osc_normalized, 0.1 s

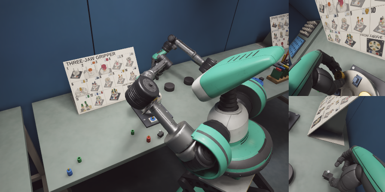R 667 -335 77, -16 13 -98, 64 77 0, 17, tips 15 24 125, 15 69 125, 6 44 74, -10 40 66, -22 39 59. L 531 -14 137, 0 0 -100, -77 -63 0, 16, tips 17 -29 124, 22 -61 126, 6 -60 124, -10 -41 56, -22 -41 51. Base. Camera -61 700 840, 49 -61 -62, -77 -64 2

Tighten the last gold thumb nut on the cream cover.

[0.000, 0.000, 0.000, 0.000, 0.000, 0.000, 0.64, 0.000, 0.000, 0.000, 0.000, 0.000, 0.000, 0.000, 0.000, 0.000, 0.000, 0.000, 0.000, 0.000, 0.000, 0.000, 0.002, 0.000, -0.003, 0.001, 0.001, -0.179, 1.00, 0.000, 0.000, 0.000, 0.000, 0.000, 0.000, 0.000, 0.000, 0.000, 0.000, 0.000, 0.000, 0.000, 0.000, 0.000, 0.000, 0.000, 0.000]
